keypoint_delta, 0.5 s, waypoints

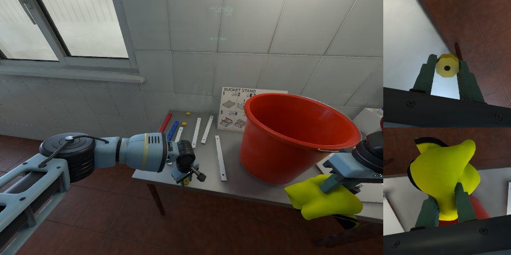R 378 347 159, 0 100 -1, -100 0 3, 22. L -27 576 297, 0 100 0, -80 0 -60, 31. Base. Head 0 40. Camera 617, 0 64 77, 100 0 0

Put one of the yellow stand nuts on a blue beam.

R499500500492499500509499499 L500500500507500505491500494 B512577502
